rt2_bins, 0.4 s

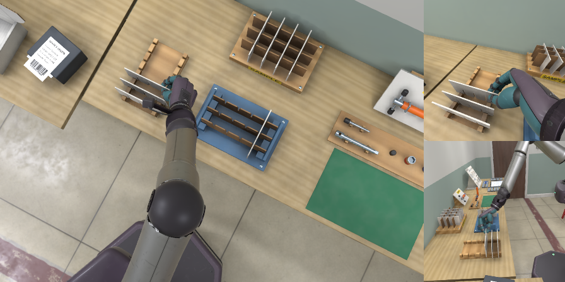R 492 435 83, -21 50 -84, 92 39 0, 0, tips 15 40 124, 24 54 126, 6 54 125, -10 40 59, -21 40 53. Camera 383 78 1389, 8 12 -99, 77 -64 -1

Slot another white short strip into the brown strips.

0 132 106 179 128 128 97 255 128 128 128 128 128 128 128 128 128 128 129 127 128 129 127
